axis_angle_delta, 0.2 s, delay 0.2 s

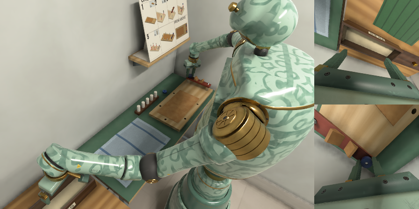R 323 -638 87, 0 0 -100, 75 66 0, 31. L 530 418 180, 26 -1 -97, 0 100 -1, 110. Base. Camera 125 608 882, 24 -70 -67, -92 -38 6

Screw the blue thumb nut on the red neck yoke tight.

right position: 0.1 0.1 0.0; rotation: 0.00 0.03 -1.00 0.9; gripper: 4.2
left position: 0.0 0.0 0.0
